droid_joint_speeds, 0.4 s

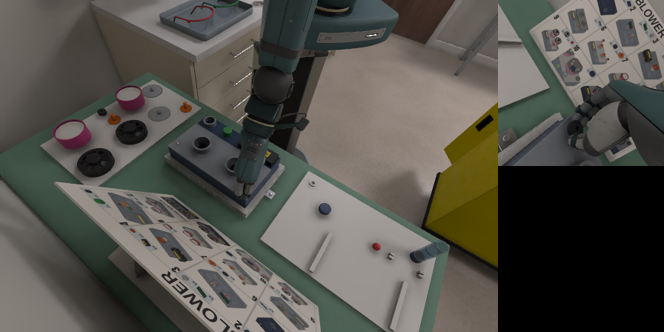R joints 41 44 121 -22 -9, 449 -324 81, -5 -8 -100, 83 -56 0, 16, tips 11 30 124, 23 60 125, 8 62 126. Torso joints 738. Base. Camera 716 -421 563, -54 20 -81, 26 96 6

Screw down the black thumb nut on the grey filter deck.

[0.05, 0.01, 0.02, -0.03, 0.59, 1.00, 0.005, 0.002, 0.000, 0.000, 0.000, 0.000, -0.001, -0.004, -0.003, 0.000, 0.000, 0.000, 0.002]
